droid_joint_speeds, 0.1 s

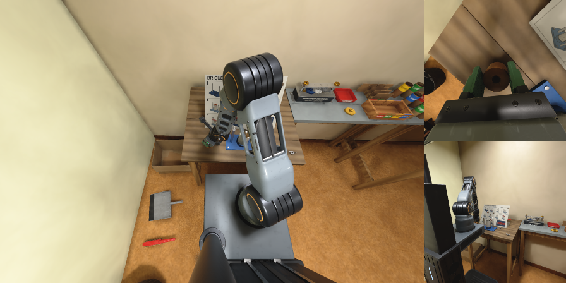R joints -23 38 132 133 17 17, 397 187 878, 25 34 -91, 81 -59 0, 46. Torso joints 584. Base. Head 0 62. Camera 5 167 1593, 47 0 -88, 0 -100 0

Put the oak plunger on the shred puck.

[0.17, -0.61, 0.16, -1.63, -0.21, 1.60, 0.59, -0.001, 0.000, 0.000, 0.00, 0.00, 0.00]
